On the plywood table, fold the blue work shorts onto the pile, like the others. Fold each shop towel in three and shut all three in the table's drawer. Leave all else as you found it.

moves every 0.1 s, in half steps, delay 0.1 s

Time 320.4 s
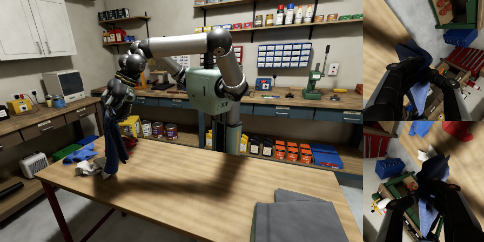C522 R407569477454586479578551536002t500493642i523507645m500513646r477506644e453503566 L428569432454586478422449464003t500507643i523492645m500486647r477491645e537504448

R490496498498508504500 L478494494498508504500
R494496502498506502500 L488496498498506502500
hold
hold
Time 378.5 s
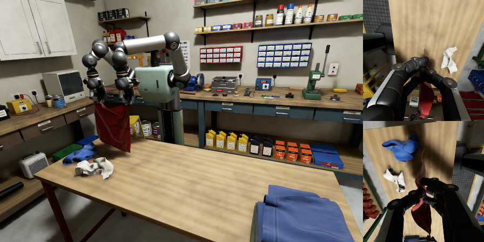C522 R373575527500600500542500591000t500495642i523503644m500512647r477504644e362499604 L423574505500600500459500409000t500502642i523502644m500486649r477501644e487497548

L500498500
hold
hold
L502500504
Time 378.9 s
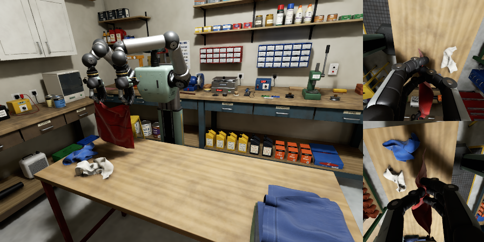C522 R373575527500600500542500591000t500495642i523503644m500512647r477504644e363498604 L423574504500600500459500409000t500502642i523502644m500486649r477501644e486497548

hold
hold
hold
hold
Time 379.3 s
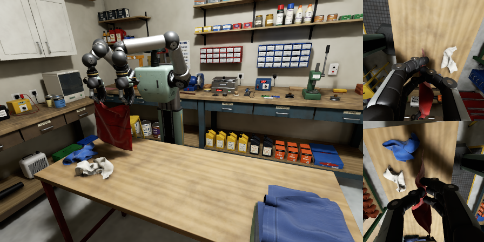C522 R373575527500600500542500591000t500495642i523503644m500512647r477504644e363498604 L423574505500600500459500409000t500502642i523502644m500486649r477501644e487497548

hold
hold
hold
hold
